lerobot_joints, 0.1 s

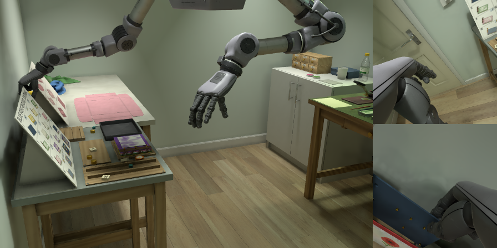R joints 12 32 66 29 -41 4, 523 -567 167, 6 -2 -100, 96 -26 6, 0, tips 15 41 124, 21 53 126, 5 53 125, -11 40 59, -27 37 54. L joints -56 26 143 -1 -51 26, 217 314 266, 0 0 -100, -100 0 0, 96, tips 15 12 123, 26 -105 124, 5 -106 125, -16 -106 122, -40 -102 103. Torso joints 784. Base. Camera 832 1078 595, -54 -77 -33, -82 57 0
{"right_j1.pos": 11.8, "right_j2.pos": 32.4, "right_j3.pos": 66.3, "right_j4.pos": 29.0, "right_j5.pos": -41.2, "right_j6.pos": 4.0, "right_grip.pos": 0, "right_thumb_x.pos": 14.7, "right_thumb_y.pos": 40.9, "right_thumb_z.pos": 124.0, "right_index_x.pos": 20.9, "right_index_y.pos": 53.3, "right_index_z.pos": 125.8, "right_middle_x.pos": 5.0, "right_middle_y.pos": 52.9, "right_middle_z.pos": 124.8, "right_ring_x.pos": -11.4, "right_ring_y.pos": 39.8, "right_ring_z.pos": 58.6, "right_little_x.pos": -27.1, "right_little_y.pos": 37.5, "right_little_z.pos": 54.4, "left_j1.pos": -55.5, "left_j2.pos": 25.6, "left_j3.pos": 143.1, "left_j4.pos": -1.4, "left_j5.pos": -50.9, "left_j6.pos": 26.5, "left_grip.pos": 100, "left_thumb_x.pos": 15.0, "left_thumb_y.pos": 12.0, "left_thumb_z.pos": 123.1, "left_index_x.pos": 25.9, "left_index_y.pos": -105.4, "left_index_z.pos": 124.4, "left_middle_x.pos": 5.0, "left_middle_y.pos": -106.2, "left_middle_z.pos": 125.3, "left_ring_x.pos": -16.1, "left_ring_y.pos": -106.3, "left_ring_z.pos": 121.7, "left_little_x.pos": -39.7, "left_little_y.pos": -102.0, "left_little_z.pos": 103.2, "t1.pos": 784.1, "forward.pos": 0.0, "left.pos": 0.0, "turn_left.pos": 0.0}

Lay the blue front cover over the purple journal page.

{"right_j1.pos": 8.5, "right_j2.pos": 36.6, "right_j3.pos": 76.5, "right_j4.pos": 29.8, "right_j5.pos": -47.5, "right_j6.pos": 9.7, "right_grip.pos": 0, "right_thumb_x.pos": 17.9, "right_thumb_y.pos": 64.9, "right_thumb_z.pos": 113.2, "right_index_x.pos": 20.0, "right_index_y.pos": 38.7, "right_index_z.pos": 119.6, "right_middle_x.pos": 5.0, "right_middle_y.pos": 41.9, "right_middle_z.pos": 119.1, "right_ring_x.pos": -11.4, "right_ring_y.pos": 40.9, "right_ring_z.pos": 57.3, "right_little_x.pos": -27.1, "right_little_y.pos": 38.5, "right_little_z.pos": 52.8, "left_j1.pos": -55.4, "left_j2.pos": 25.5, "left_j3.pos": 143.2, "left_j4.pos": -1.4, "left_j5.pos": -50.9, "left_j6.pos": 26.3, "left_grip.pos": 100, "left_thumb_x.pos": 15.0, "left_thumb_y.pos": 11.9, "left_thumb_z.pos": 123.1, "left_index_x.pos": 25.9, "left_index_y.pos": -105.4, "left_index_z.pos": 124.4, "left_middle_x.pos": 5.0, "left_middle_y.pos": -106.2, "left_middle_z.pos": 125.3, "left_ring_x.pos": -16.1, "left_ring_y.pos": -106.3, "left_ring_z.pos": 121.7, "left_little_x.pos": -39.7, "left_little_y.pos": -102.0, "left_little_z.pos": 103.2, "t1.pos": 784.1, "forward.pos": 0.1, "left.pos": 0.1, "turn_left.pos": 0.0}
